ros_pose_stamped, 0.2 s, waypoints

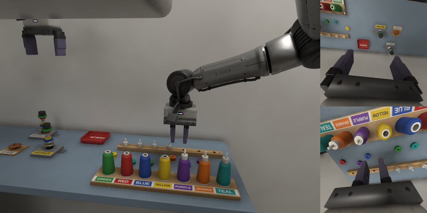R 406 -137 119, 0 0 -100, -8 100 0, 26. L 405 302 368, 0 0 -100, 0 100 0, 94. Base. Camera -161 -188 378, 94 19 -27, 20 -98 2
right_pose: {position: {x: 0.4062, y: -0.1366, z: 0.1191}, orientation: {x: 0.039, y: -0.999, z: 0.000, w: 0.001}}
right_gripper: {position: 0.0259}
left_pose: {position: {x: 0.4049, y: 0.3021, z: 0.3679}, orientation: {x: 0.001, y: -1.000, z: 0.000, w: 0.000}}
left_gripper: {position: 0.0940}
base: {forward: 0.0000, left: 0.0000, turn_left: 0.000}

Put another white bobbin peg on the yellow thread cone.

right_pose: {position: {x: 0.4515, y: -0.1171, z: 0.1090}, orientation: {x: 0.039, y: -0.999, z: 0.000, w: 0.000}}
right_gripper: {position: 0.0289}
left_pose: {position: {x: 0.4049, y: 0.3022, z: 0.3680}, orientation: {x: 0.001, y: -1.000, z: 0.000, w: 0.000}}
